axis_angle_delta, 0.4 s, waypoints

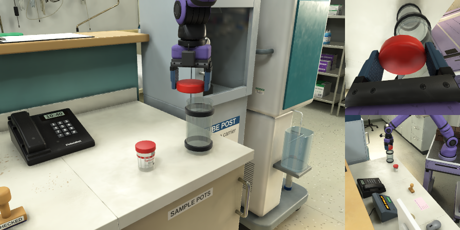R 499 -650 1096, 0 1 -100, -99 16 0, 77. Camera 476 94 1287, 9 -93 -35, -100 -10 -1

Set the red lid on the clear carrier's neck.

position: -2.4 0.0 -1.6; rotation: 0.06 0.00 1.00 1.3; gripper: 6.7
